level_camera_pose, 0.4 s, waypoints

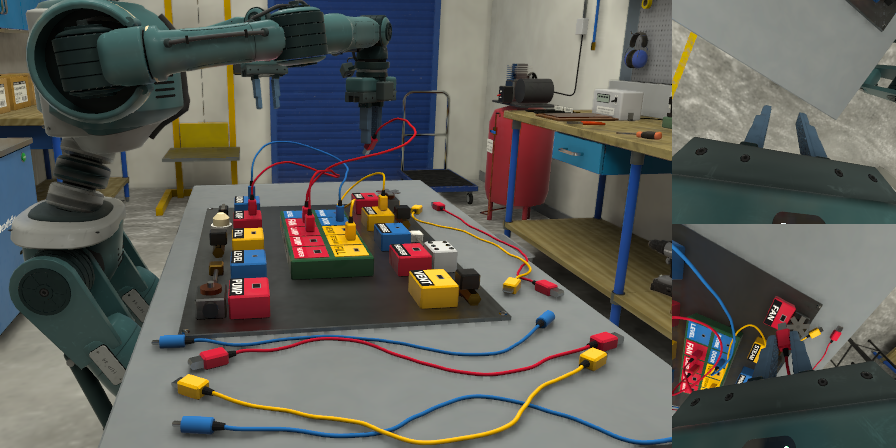R 72 173 1265, 0 100 0, 66 0 75, 18. L -174 134 1591, 10 97 -21, -89 -1 -45, 36. Base. Camera 336, 0 27 96, 100 0 0
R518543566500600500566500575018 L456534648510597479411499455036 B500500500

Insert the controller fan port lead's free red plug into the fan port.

R517553565522597493533499594000 L456534648509597479410499455036
